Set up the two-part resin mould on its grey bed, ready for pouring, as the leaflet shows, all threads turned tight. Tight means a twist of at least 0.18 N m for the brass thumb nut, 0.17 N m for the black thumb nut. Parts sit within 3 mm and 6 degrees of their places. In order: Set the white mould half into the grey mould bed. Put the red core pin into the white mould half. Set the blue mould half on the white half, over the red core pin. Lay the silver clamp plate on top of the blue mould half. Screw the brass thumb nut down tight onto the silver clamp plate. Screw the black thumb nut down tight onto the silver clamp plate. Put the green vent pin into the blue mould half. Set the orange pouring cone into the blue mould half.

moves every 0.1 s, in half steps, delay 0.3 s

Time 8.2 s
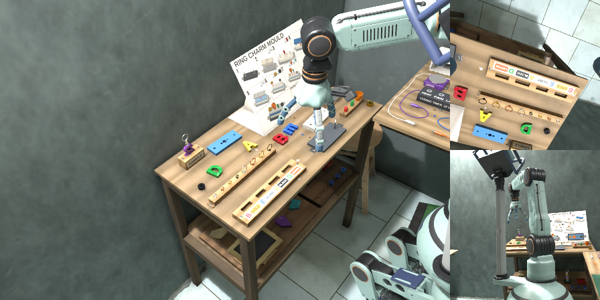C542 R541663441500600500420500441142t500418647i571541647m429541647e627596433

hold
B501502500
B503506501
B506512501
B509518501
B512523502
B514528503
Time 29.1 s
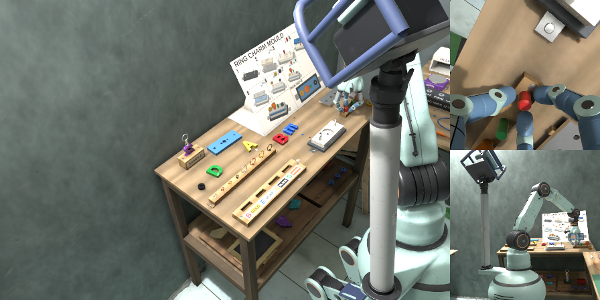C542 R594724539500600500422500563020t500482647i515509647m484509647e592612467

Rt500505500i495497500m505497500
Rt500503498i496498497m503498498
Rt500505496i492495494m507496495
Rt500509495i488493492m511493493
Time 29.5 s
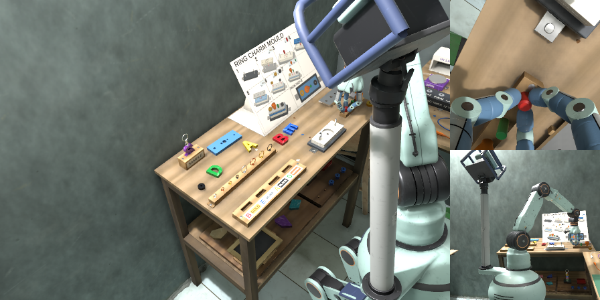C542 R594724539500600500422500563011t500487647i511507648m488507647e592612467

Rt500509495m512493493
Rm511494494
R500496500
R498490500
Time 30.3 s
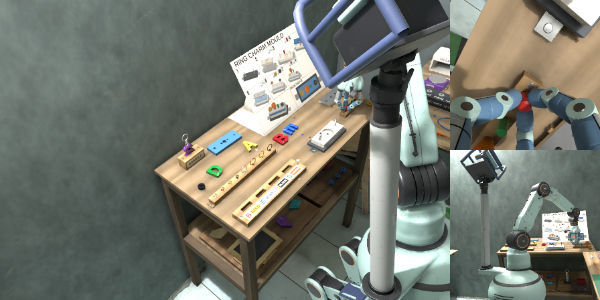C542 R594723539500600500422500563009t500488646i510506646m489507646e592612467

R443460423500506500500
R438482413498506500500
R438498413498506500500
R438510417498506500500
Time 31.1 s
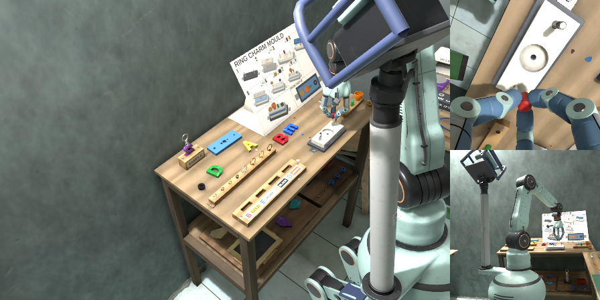C542 R574711512500600500427500568009t500488646i510506646m489507646e587599442

R498518498
R500506500
hold
hold
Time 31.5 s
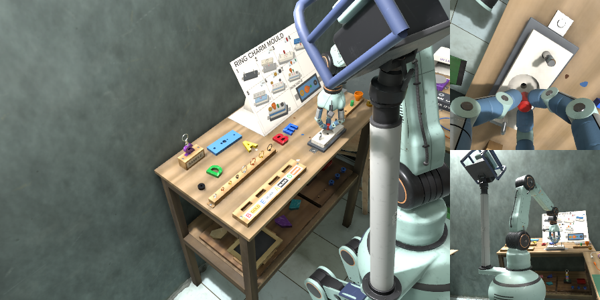C542 R570718507500600500427500568009t500488646i510506646m489507646e586599441

R502502500
R502506498
R502508498502500500500
R500510500
R500510500
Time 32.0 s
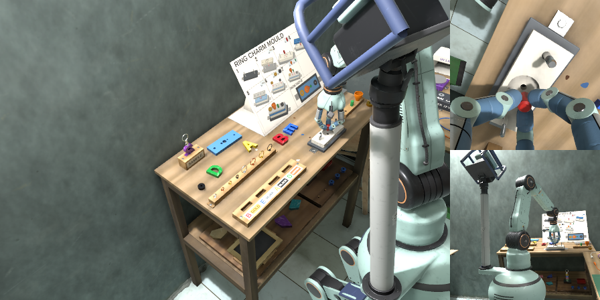C542 R570718507500600500427500568009t500488646i510506646m489507646e586599442

R500510500
R500508500
R500508500
R500510500
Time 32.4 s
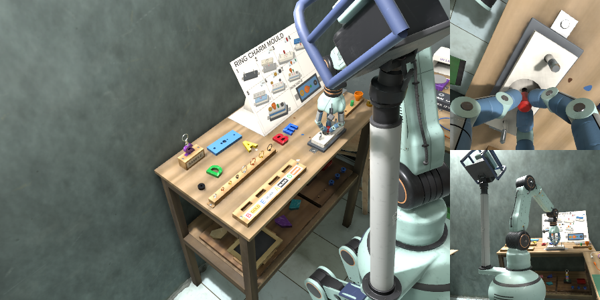C542 R571720506500600501427499568009t500488646i510506646m489507646e586599443

R500510500
R500510500
R500510500
R500508500
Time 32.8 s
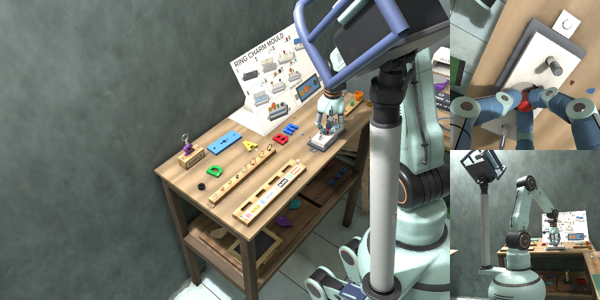C542 R571722506500600501427499569009t500488646i510506646m489507646e585600444

R500500500
hold
hold
hold
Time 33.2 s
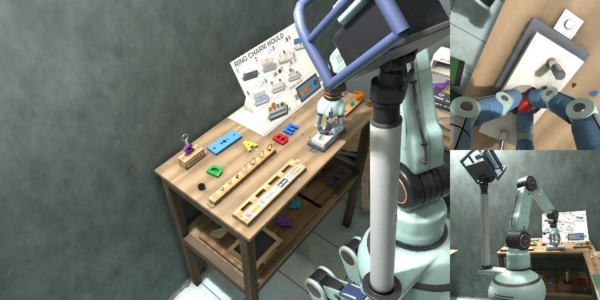C542 R571724507500600501427499568009t500488646i510506646m489506646e585600445

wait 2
R500500500t500506497i492494495m509495495
R500498500t500502499i497498498m504498498
Rt500499500i501500500m499500500
R500496500t500497500i502502500m497502500
R500492500t500495500i504503500m496503500
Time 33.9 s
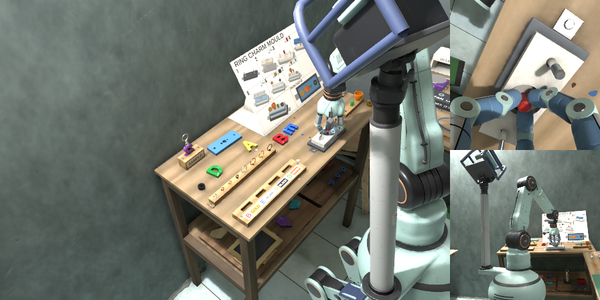C542 R571724507500600501427499568009t500487646i510506646m489506646e585600445

R500484500t500484500i515509500m486508500
R498466498t500474500i524514500m478513500
R486448497t500470500i529517500m471516500
R447452493t500477500
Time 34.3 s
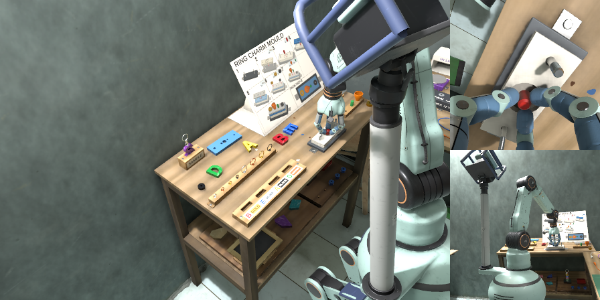C542 R571722506500600501427499568017t500483646i513508647m486509646e585600444

R405468489500502500500
R384486487m495503500
R380496487498502502500
R379500491498504502500
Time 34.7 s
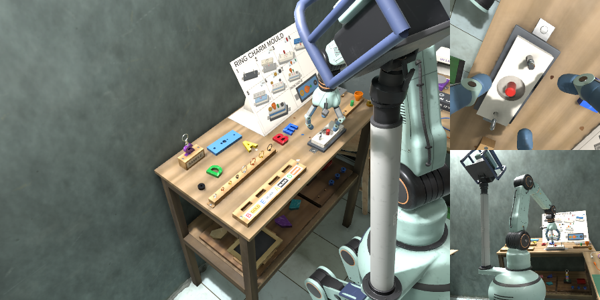C542 R563713505500600502427499569080t500452647i541524647m458524647e586598439

R379500493
R375500496498502502500
R375500500
R376502503500502502500
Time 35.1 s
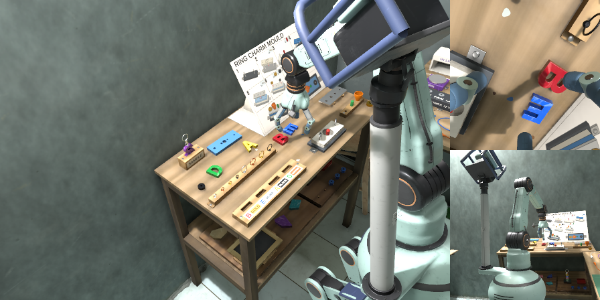C542 R536712503501600501429500570087t500449647i544526647m455526647e579600442

R378502505500504502500
R378502509
R381502511500502502500
R385504515500502502500
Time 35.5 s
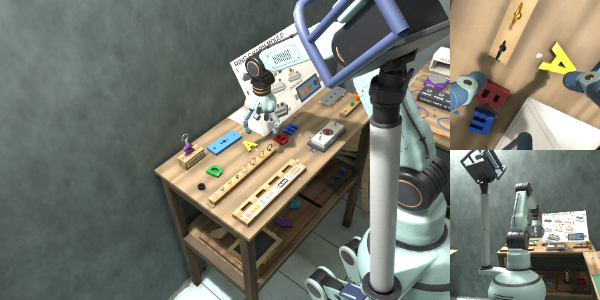C542 R509712503501600500430500572087t500449647i544526647m455526647e567608448

R393506516
R411516514
R431524510500502502500
R463528507
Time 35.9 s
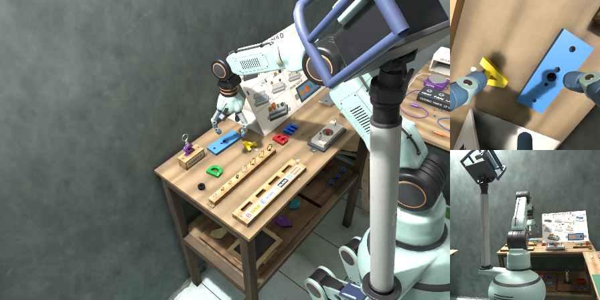C542 R483712505501600500431501573087t500449647i544526647m455526647e551621454

R486530503
R498518502
hold
R500500500
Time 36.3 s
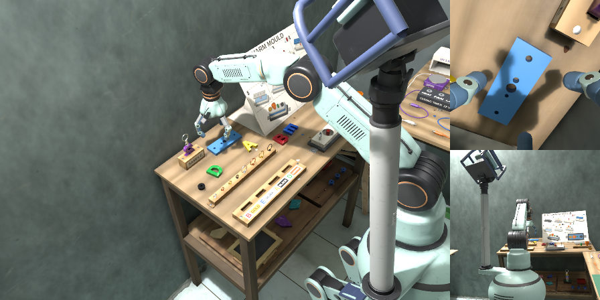C542 R471717507501600500432500573087t500449647i544526647m455526647e540635458

hold
R500502500
R500518500
R500536498500498500500
R500542498
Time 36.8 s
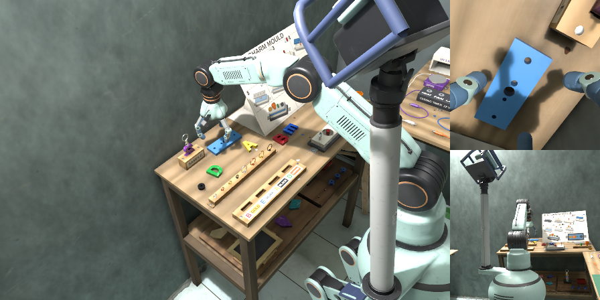C542 R471719507500600500432500573087t500449647i544526647m455526647e540636458

R500538500
R500530500
R500520500
hold
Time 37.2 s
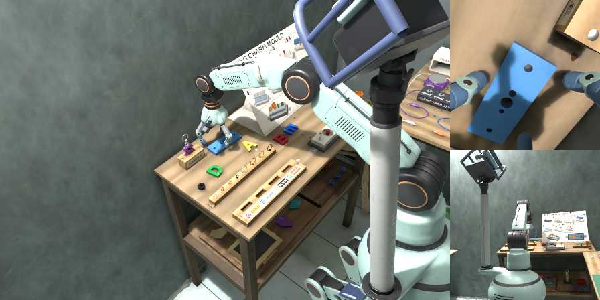C542 R471726507500600500431500573087t500449647i544526647m455526647e539638459

R500502500
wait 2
Rt500512500i490494500m510494500
hold
Rt500511500i490494500m510494500
Rt500502499i497498499m503499499
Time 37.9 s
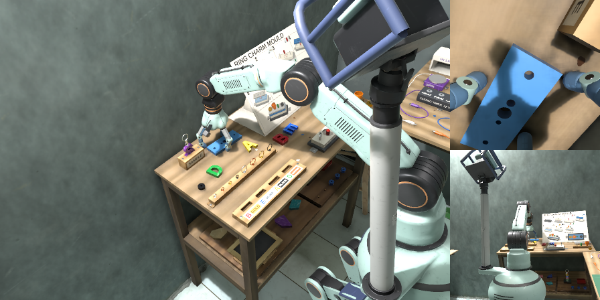C542 R471730507500600500431500573087t500449647i544526647m455526647e538639459

Rt500505499i494496499m506496499
Rt500509498i490493498m509494498
R500500500i491493498
R500496500t500512498i491492498m509492498
R500482500t500513497
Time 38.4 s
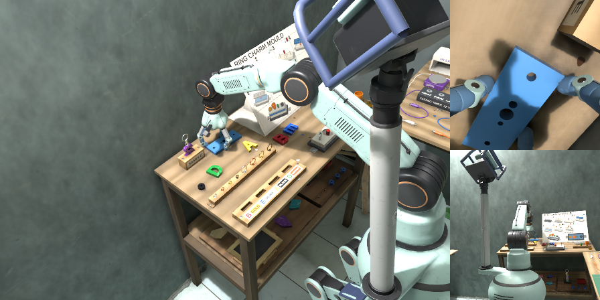C542 R471730507500600500431500573070t500457647i537522646m464522646e538639459

R504460498t500512498m506492498
R521444492i495492499m505491498
R549434483
R574436477500498500500
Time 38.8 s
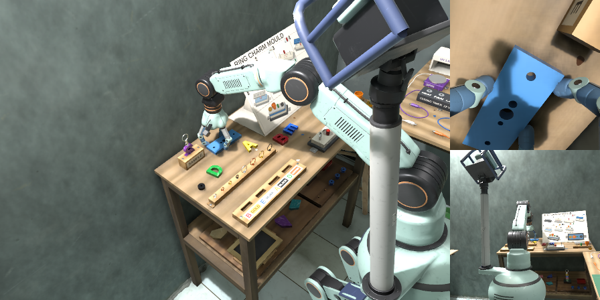C542 R471728507500600500431500573064t500457647i533521646m467521646e539639459

R594452473
R604470476498498500500
R607480482498496498500i496491498m505491498
R611488488
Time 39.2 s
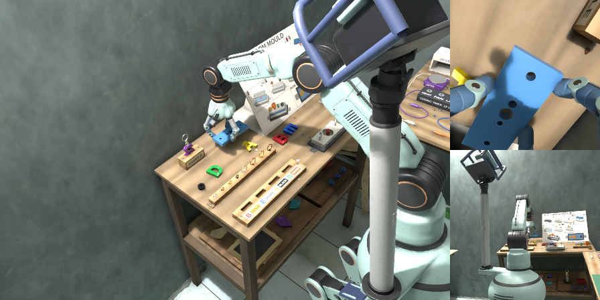C542 R480715504500600500431499572064t500457647i533521646m467520646e548625455

R610494494500498498500
R610498500i497491498m504491498
R611500506500498498500
R612500512500496498500
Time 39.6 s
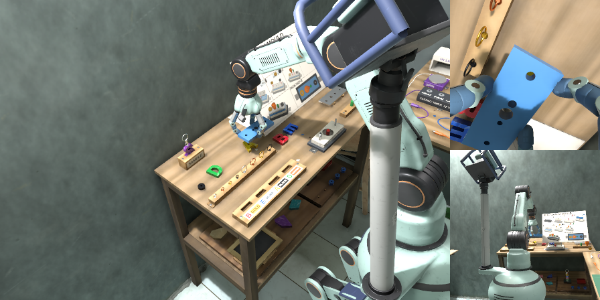C542 R504710500499600500429500571064t500457647i533520646m467520646e563610448

R610498518
R607498524500498498500
R599500529500498498500
R589502530
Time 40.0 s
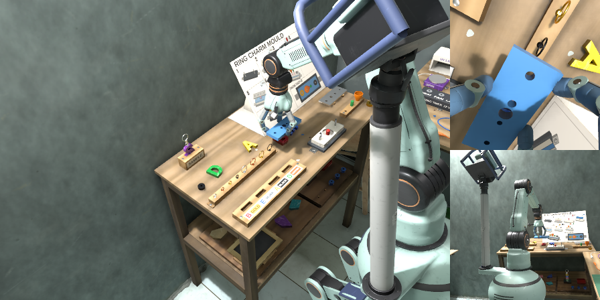C542 R528710501499600500428499570064t500457647i533519646m467520646e576602443

R575502527500498498500
R550508521
R525520512
R510520503
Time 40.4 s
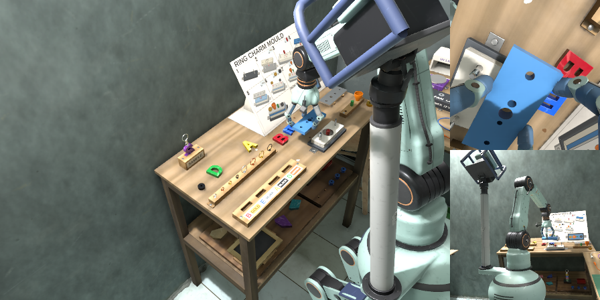C542 R550710506499600500427500569064t500457647i533519646m467520646e582599441

hold
hold
hold
R513502493500502498500
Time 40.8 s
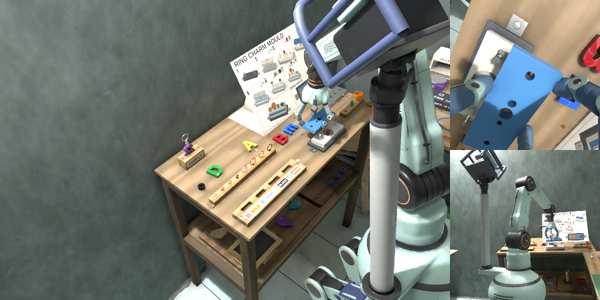C542 R557713509500600499427500568064t500457647i533519646m467520646e583600443

R529502483
R534500481500500498500i497492499m503491499
R529500483
R517502490
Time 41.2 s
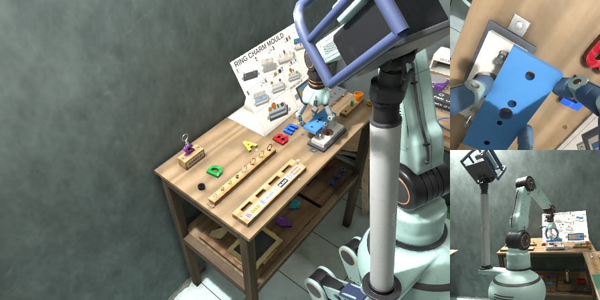C542 R559714509500600500427501568064t500457647i533519646m467520646e584600443

R508502497
Ri491494498m509494498
hold
hold
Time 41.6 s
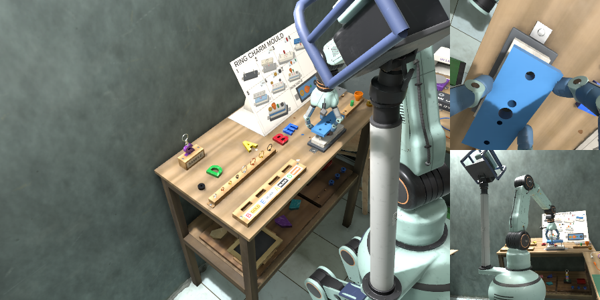C542 R565714505501600500427501568065t500457647i533520646m467520646e585598440

R500502500
R500504500
R500506500i494492498m505493498
R500508498
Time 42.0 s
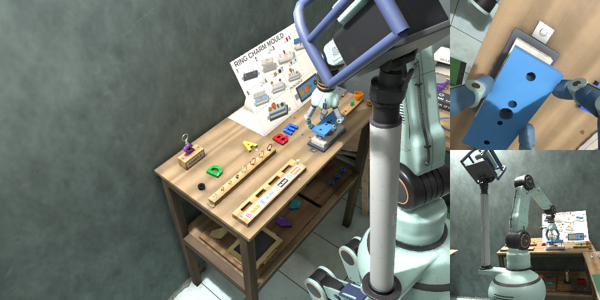C542 R565714505501600499427501568062t500457647i531521646m469520646e585598440

R500510500
R500510500i495491498m505492498
R500510500
R500510500
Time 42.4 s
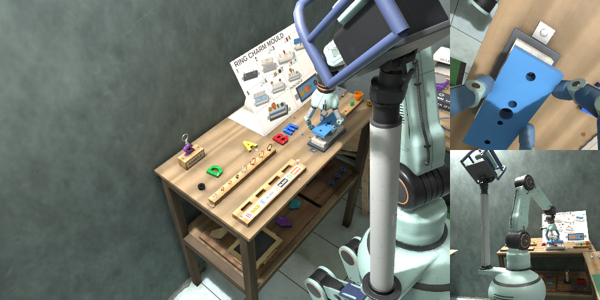C542 R565716505501600499427501568062t500457647i530520646m470520646e585599441

R500510500
R500510500i496492498m504491498
R500510500
R500510500
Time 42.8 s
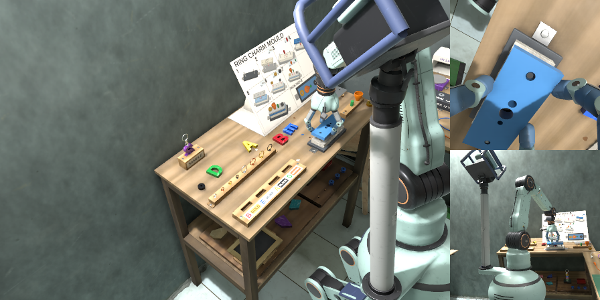C542 R565718505501600499427501568062t500457647i531520646m470520646e585599442

R500510500
R500510500
R500510500
R500510500
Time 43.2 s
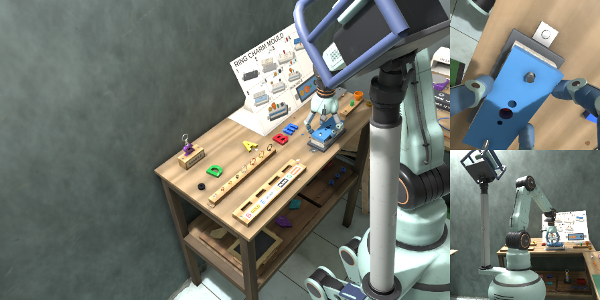C542 R565720505501600499427501568062t500457647i531520646m469520646e584600443

R500508500i497491498m503492498
R500504500
hold
hold
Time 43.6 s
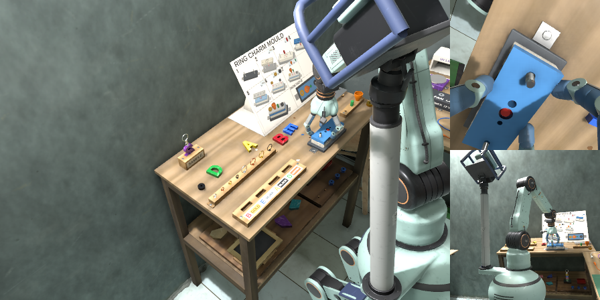C542 R565723505501600499427501568062t500457647i531520646m470520646e584601445

Rt500506499i499496500m501496500
R500502500t500501500i500500501m500500501
Rt500498500i502501500m498501500
R500500500t500496500i504502500m496502500
R500496500t500490500i512506500m488506500
R500488500t500489499i514506500m486506500
R502466504t500496499i510504500m490504500
R505448516
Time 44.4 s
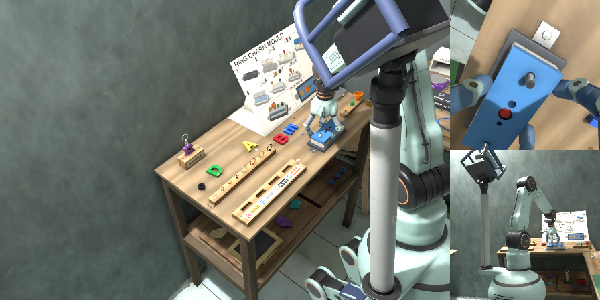C542 R565723505501600499427501568066t500454647i532521646m468521646e584601445

R515452555t500503500m499500500
R527470594
R533486617i500500501
R533496619
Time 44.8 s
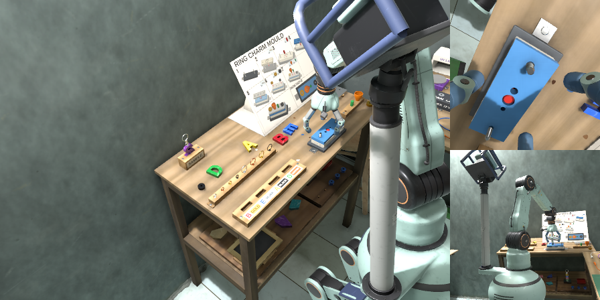C542 R565716507501600500427501568088t500447646i544526646m456526646e585599442

R535500621502502502500
R535500621i500499500
R533502615
R530504612
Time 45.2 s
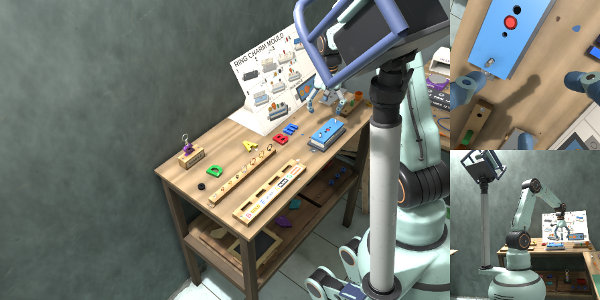C542 R572712530501600499427502568088t500448646i545526647m456526646e585606456

R527512594
R521518572
R512526541
R506528518
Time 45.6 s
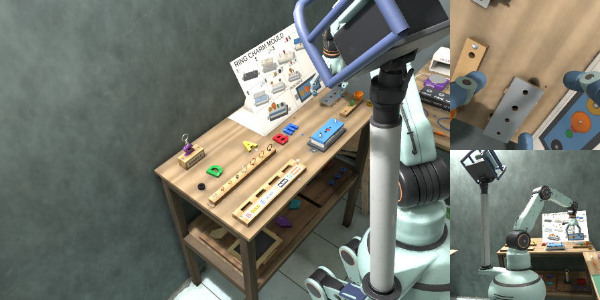C542 R579712555500600499428501569087t500448646i545526647m456526646e587620474

R500518504
hold
hold
R500500500
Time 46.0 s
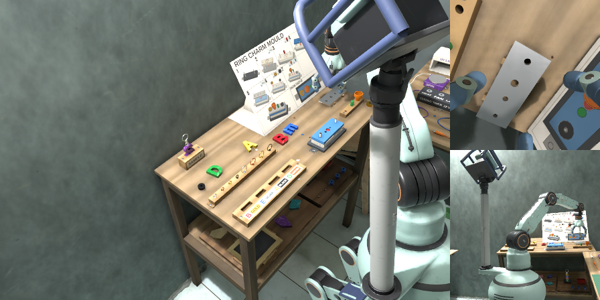C542 R582717566500600499428501569087t500448646i545525647m456526646e589629483

R500504500
R500520500
R498536500500498500500
R498540500
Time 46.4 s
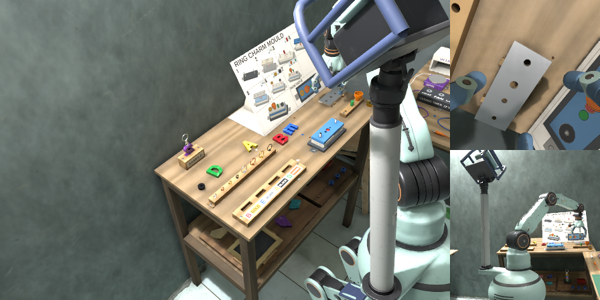C542 R582718566500600500428500569087t500448646i545525647m456526646e589629483

R500540500
R500530500
R500518502
R500510500
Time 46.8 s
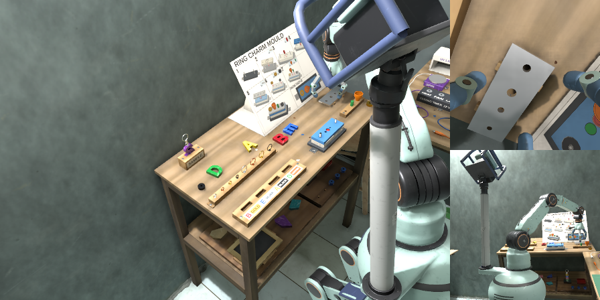C542 R582724566500600500427500568087t500448646i545525647m456526646e588631484

hold
hold
hold
Rt500512500i490494500m510493500
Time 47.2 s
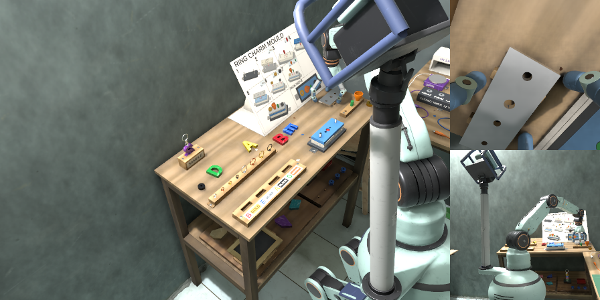C542 R582729566500600500427500568087t500448646i545525647m456526646e588633486

hold
Rt500512500i490494500m510494500
Rt500499500i499500500m501500500
Rt500502499i497498499m503498499
Rt500505498i494495498m506495498
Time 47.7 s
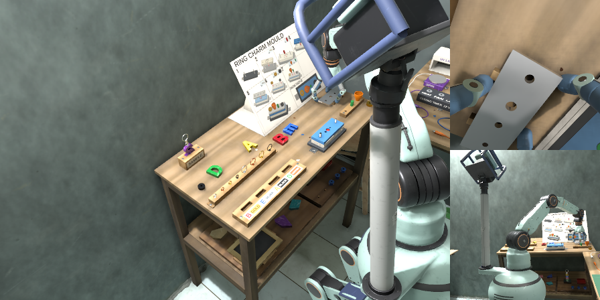C542 R582729566500600500427500568071t500456647i538522647m463521646e588633486

R500498500
R500494500t500512498i491493498m509493498
R500482498m507493499
R500464496t500513498i494493499
R492448479t500511499i495492499m504493499
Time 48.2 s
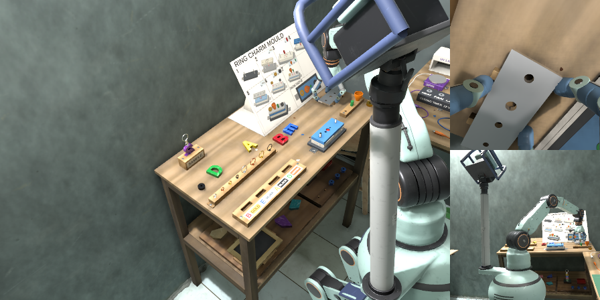C542 R582729566500600500427500568066t500456646i534520646m467520645e588633486

R480438454i496492499m504492499
R467444429
R462460413
R459476405i497491499m503492499
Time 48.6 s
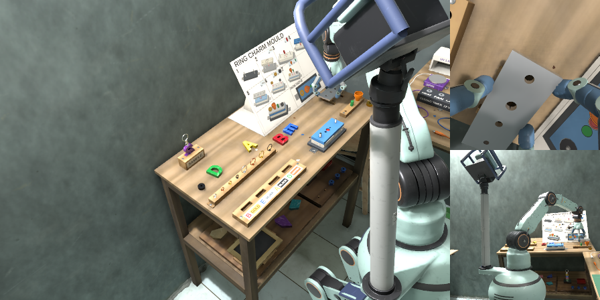C542 R580720563500600500427500568063t500457646i532520646m469520646e588629482

R457486404
R457492402
R457496402
R457500404i498492498m502492498
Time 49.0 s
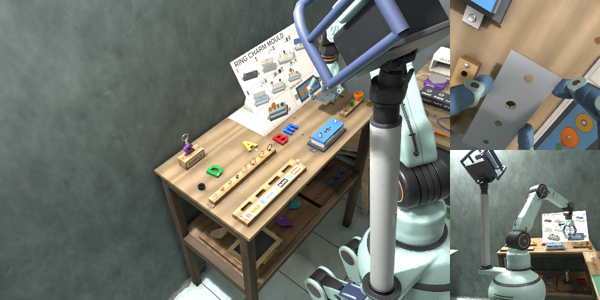C542 R572713544500600501427500568063t500456647i532520646m469519646e585614467

R459500409
R465500421
R472504434
R480510454
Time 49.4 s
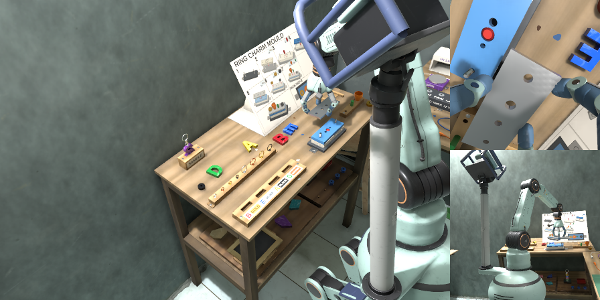C542 R563712522500600501427500568063t500456647i532519646m469519646e583604452

R488518477
R495518492
hold
hold
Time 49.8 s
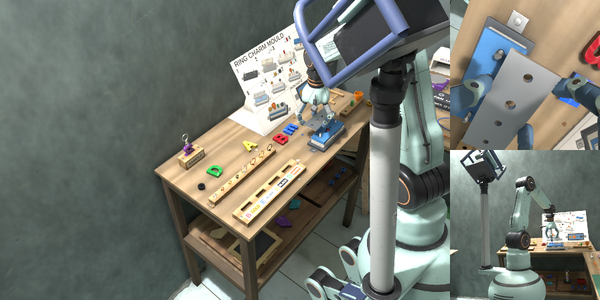C542 R557713510500600500427500568063t500456647i532519646m469519646e583600443

hold
R515500491504500496500
R531502483505500493500
R534500479
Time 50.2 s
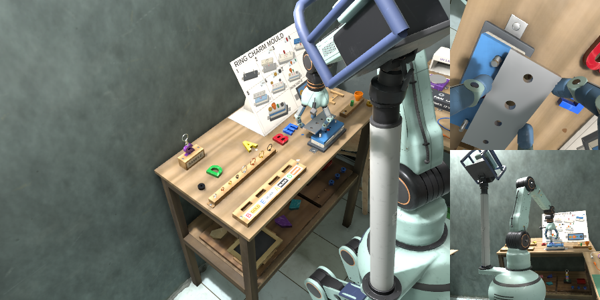C542 R557715509500600500427500568063t500456647i532519646m469519646e583601444

R529500483502500498500
R517502490
Rt500513497i498492499m501492499
R502500500
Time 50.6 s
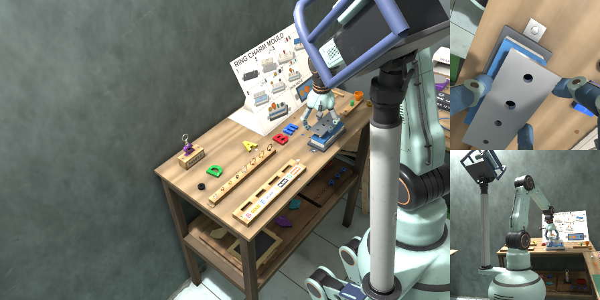C542 R563716506503600503427500568063t500456647i532519646m469519646e584599441

hold
hold
hold
hold
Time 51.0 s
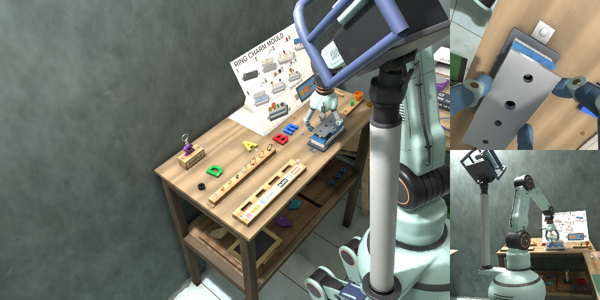C542 R564716505503600503427501568063t500456647i532519646m468519646e585598440

R500502500
R500506498
R500508498
R500508500
R500508500
R500510500
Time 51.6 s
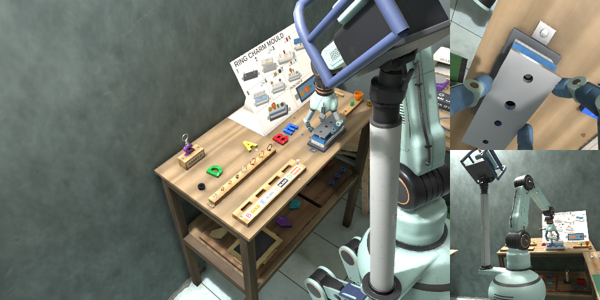C542 R564717505503600503427501568063t500456647i532519646m468519646e585598440

R500510500
R500508500
R500508500
R500510500
